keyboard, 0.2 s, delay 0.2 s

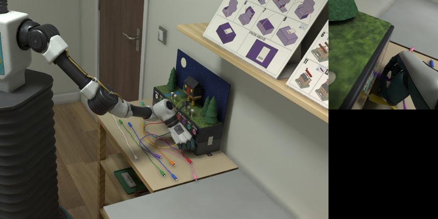R 200 1042 1586, 35 92 20, 50 0 -87, 0, tips 17 37 106, 18 57 108, 6 45 62, -10 43 56, -22 42 51. Base. Camera 1067, 4 47 88, 100 -8 0

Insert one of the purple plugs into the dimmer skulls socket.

> d1 w1
